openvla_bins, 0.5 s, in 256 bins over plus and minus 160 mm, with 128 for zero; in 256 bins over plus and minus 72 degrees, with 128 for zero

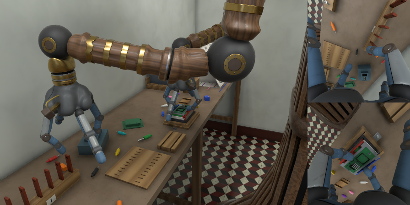R 130 28 1097, 5 92 39, -88 -15 46, 49, tips 0 -34 164, 146 0 158, 0 34 164, -146 0 158. L -221 113 681, 5 92 39, -76 29 -58, 71, tips 0 45 179, 146 0 158, 0 -45 179, -144 0 160. Base. Camera 513, -5 -92 -39

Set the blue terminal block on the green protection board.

129 90 117 128 128 128 64 128 128 128 128 128 128 128 128 128 128 128 128 128 128 128 128 128 128 92 128 128 128 128 128 128 128 128 128 128 128 128 128 128 128
